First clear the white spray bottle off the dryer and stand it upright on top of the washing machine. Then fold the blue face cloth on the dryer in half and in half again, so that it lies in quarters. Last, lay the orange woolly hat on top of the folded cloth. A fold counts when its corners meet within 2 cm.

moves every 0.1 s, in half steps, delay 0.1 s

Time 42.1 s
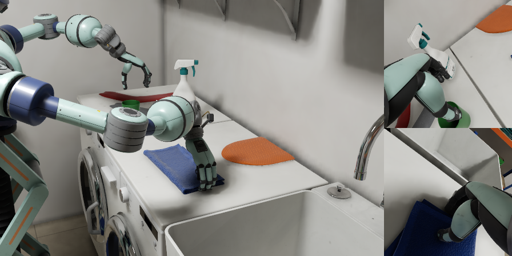C522 R514661541496600509544509411039t515520625i521575625m504573625r487573621e461597488 L451618652500600500408500461069t515496624i521411626m504411625r488410621e357568687

R492504507505500504500t500505500i500496500m500495500r500496500
R492504507t500505500i500496500m500495500r500496500
R492506507505500503500t500505500i500496500m500495500r500496500
R490506507505498504500t501505500i500496500m500495500r500496500
R491506505506498505500t501505500i500496500m500495500r500496500
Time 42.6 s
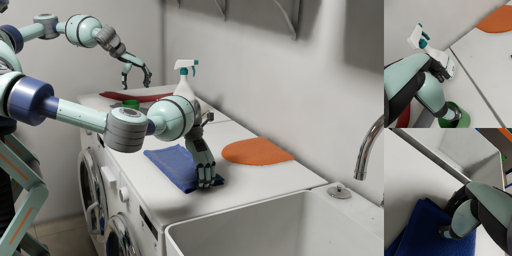C522 R514661542495599512544513411027t514527625i521571625m504565625r487567621e461597488 L451618652500600500408500461069t515496624i521411626m504411625r488410621e357568687

R491506505506500505500t501505500i500496500m500495500r500496500
R492506507506500505500t500505500i500496500m500495500r500496500
R492506507508500506500t500506500i500496501m500495500r500496500
R492506507511498505500t500506499i500496500m500494499r500496500 L498498499
R491506505511498505500t500506500i500495500m500494500r500496500
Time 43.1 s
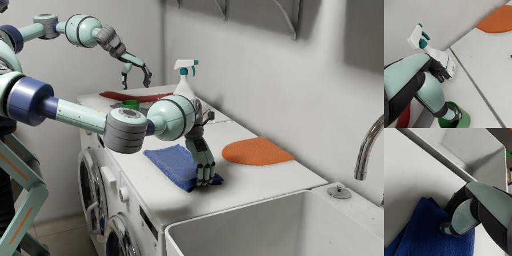C522 R513661544492598518543520412014t515533625i521566626m504558626r487561621e461597486 L451618652500600500408500461069t515496624i521411626m504411625r488410621e357568687

R491506505508500506500t500506500i500494500m500495500r500496500
Rt500506500m500494500r500495500
Rt500508499i500495500m500493499r500495500
Rt500505499i500495500m500492499r500495500
R494502504i500494500m500498499r500495500
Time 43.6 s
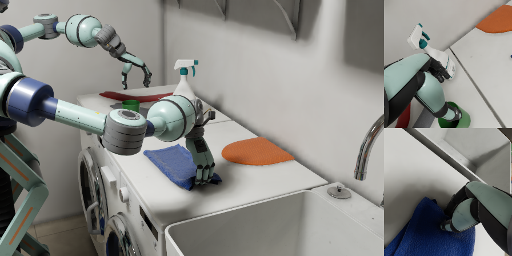C522 R512661545490597521543524413006t515535626i521559626m504553627r487554622e461598486 L451618652500600500408500461069t515496624i521411626m504411625r488410621e357568687

R493486506496500498500i500494500m500499498r500495500
R490464513491500496500i500493499r500495500
R483438527484500492500i500492499
R474426541478500490500i499493499e516458571
R472432547478500490500t500507498e516444580
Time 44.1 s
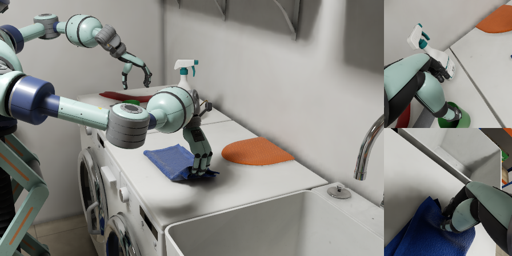C522 R510651550495599511544512411004t515534626i522553626m503554626r487548622e463592492 L452618652500600500408500461069t515496624i521411626m504411625r488410621e357568687

R475446544482500492500t501519494i499491496m501494497e512440578
R480464535487500494500t503530489i498485494m501491496e507454571
R485474524491500496500t504537484i498481491m501489495e502468554
R490484513e500484542
Rt505535484i499479491
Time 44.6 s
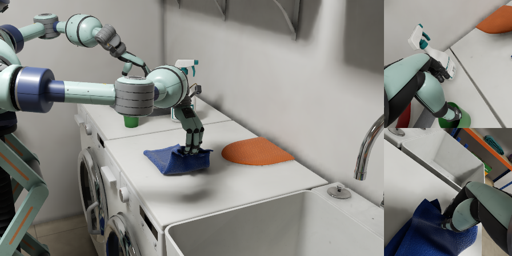C522 R506642557500600500544500410001t514538626i520554626m504554626r487548622e465580503 L451618652500600500408500461069t515496624i521411626m504411625r488410621e357569687

Rm501488494
hold
hold
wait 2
R487494514e499494539
R479490532498500499500e497482554
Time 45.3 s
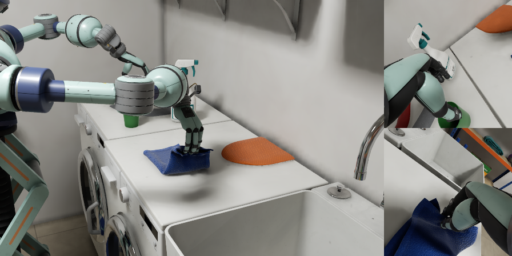C522 R506642558500600500544500410001t515538626i523553627m504553626r487548622e465579504 L452618652500600500408500461069t515496624i521411626m504411625r488410621e357568687

R470484555496500498500e494474579
R462490568495500497500e487476595 Le515508496
R460492578e481472604
R458514573496500498500e476490610
R461530566495500497500e471514601
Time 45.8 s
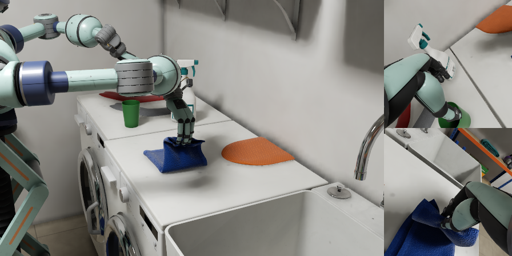C522 R498641574501600497544496410001t515538626i523553627m504553626r487548622e462571523 L452618653500600500408500461069t515496624i521411626m504411625r488410621e357568687

R465542561e471538592
R469550548496500498500
R477544536496500498500
R483534523
R487524514
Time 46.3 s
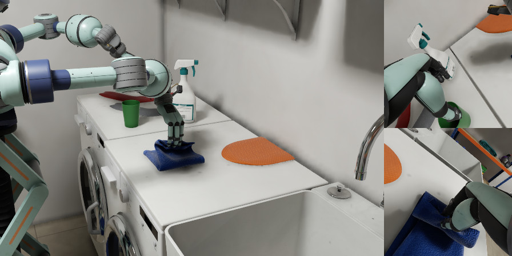C522 R491652587503600492544492410000t515538626i523553627m504553626r487548622e456578539 L452618653500600500408500461069t515496624i521411626m504411625r488410621e357568687

R491512505
hold
hold
R495496497
R489496504
R482498510498500499500
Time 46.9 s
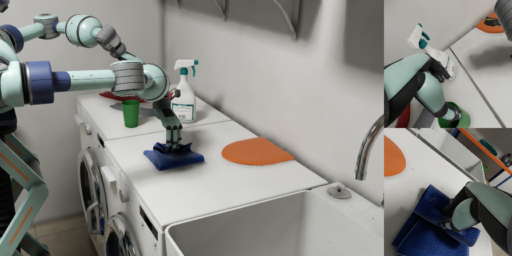C522 R490654589503600493544492410000t515538626i523553627m504553626r487548622e455579540 L452618652500600500408500461069t515496624i521411626m504411625r488410621e357568687

R482500510
R484498506i496480491
R490496502t502524490i497488495m501496497r500505501
Rt500502497i498506500m500508499r499514501
Rt500486499i499515499m500517500r500521500
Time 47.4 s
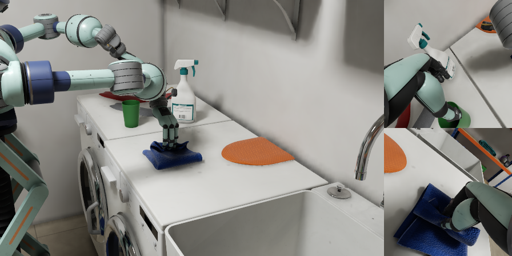C522 R488654592504600492544491411001t515538625i522555627m504555626r487550622e454580542 L452618652500600500408500461069t515496624i521411626m504411625r488410621e357568687

Rt500483499i499516498m500515499
Rt500484500i499513498r501510499
Rt500494500i500505500
Rt500499500m500500501
Rt500501500i500499500m500499500
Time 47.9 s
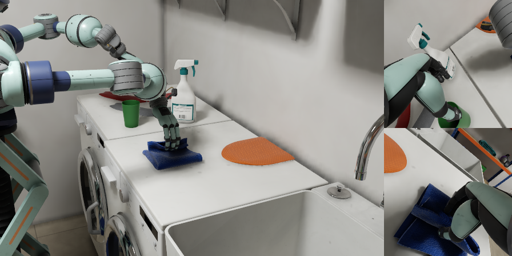C522 R488654592504600492544491411035t515522624i521572625m504571625r487570622e454580542 L452618652500600500408500461069t515496624i521411626m504411625r488410621e357568687

Ri500499500
Ri500499500
Rr500499500
Rt500505500i500498500m500499500r500496500
Rt501508499i500496499m500498500r500495500
Rr500496500
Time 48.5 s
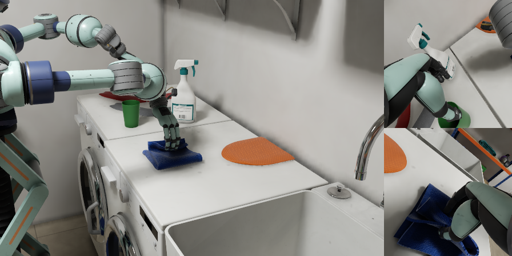C522 R488654591504600492544491411029t515525624i521569625m504569625r487568621e454580542 L452618652500600500408500461069t515496624i521411626m504411625r488410621e357568687

R495494497t500503499i500499500r500499500
R493486501t500492501i500507501m500507501r500508501
R494474504t499480502i500517501m500516501r500519501
R492462507t500477501i500520500m500516500
R493454510500498500500t500483500m500514500r500512500
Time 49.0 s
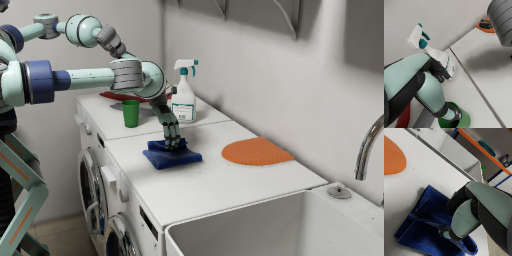C522 R488650592504600492544491411048t515517625i521579626m504579626r487579623e454577543 L452618652500600500408500461069t515496624i521411626m504411625r488410621e357568687

R500452509500494500500r500508499
R512456508502486501500m500504500
R527464504502474501500
R538474500500466500500
R542484495500462500500
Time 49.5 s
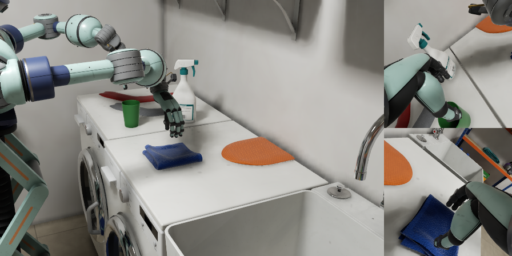C522 R492640595504600493556492417070t515504625i521589625m504589626r487590622e455570541 L451618653500600500408500461069t515496624i521411626m504411625r488410621e357568687

R544490496500462500500
R546492495500462500500
R546494495500462500500
R545494492501462498500
R545494492501462498500
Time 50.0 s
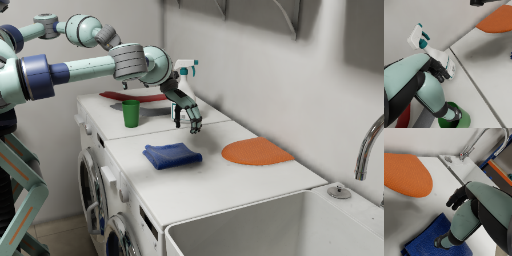C522 R504638594506600494581492442070t515504625i521589625m504590626r487590622e458567533 L452618652500600500408500461069t515496624i521411626m504411625r488410621e357568687

R545494494500462500500
R546494495502464501500
R546494495502464501500
R545494492501462498500
R545494492501462498500
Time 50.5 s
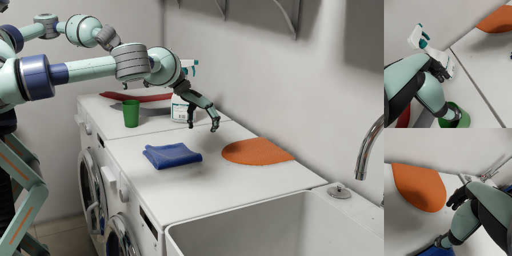C522 R518637594507600497596493472070t515504625i521589625m504590626r487590622e461565524 L452618652500600500408500461069t515496624i521411626m504411625r488410621e357568687

R545494492500462500500
R545494494502462501500
R545496494502462501500
R545500494502464501500
R542506495500464500500
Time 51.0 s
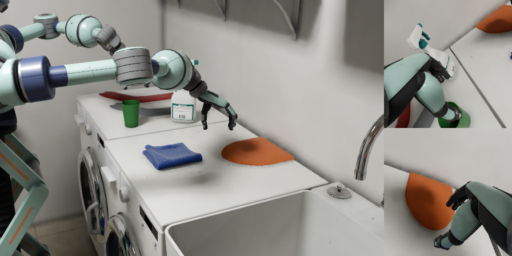C522 R531636593507600500600493507070t515504625i521589625m504590626r487590622e463568518 L452618652500600500408500461069t515496624i521411626m504411625r488410621e357568687

R537516497500462500500
R532526497500462500500
R525532498503466499500
R517536501501472498500
R509534500
